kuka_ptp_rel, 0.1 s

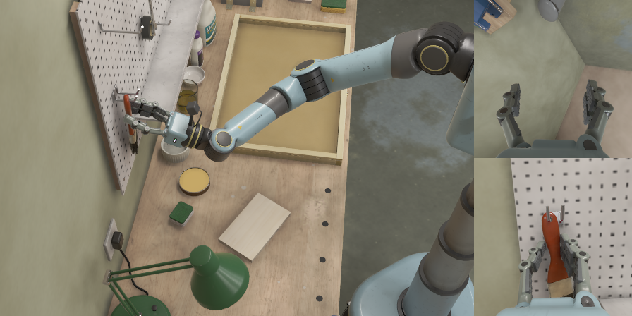R joints 13 54 73 -60 -57 -79, 474 -820 493, 33 -88 34, -94 -35 -1, 28. L joints 10 20 95 54 -54 -12, 591 256 235, 73 -46 -50, 30 88 -37, 104. Torso joints 683. Camera 1230 -79 1684, -52 -30 -80, -51 86 0

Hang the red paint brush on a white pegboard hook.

R: PTP_REL {A1 0.58, A2 -0.28, A3 0.67, A4 1.85, A5 -0.65, A6 -0.61}
R: GRIP(0.1)
